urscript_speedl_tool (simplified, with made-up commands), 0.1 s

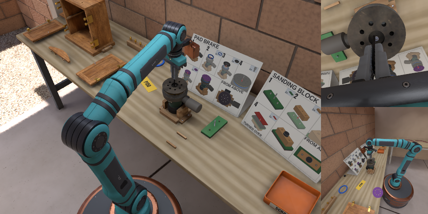R 22 829 1015, 0 100 0, -63 0 78, 5. Base. Camera 1084, -4 71 70, 100 5 0

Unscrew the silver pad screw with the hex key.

speedl(in_tool([0.000, 0.000, 0.000, 0.00, 0.00, 2.04]), a=5)
rq_move(254)
set_base([0.000, 0.000, 0.00])
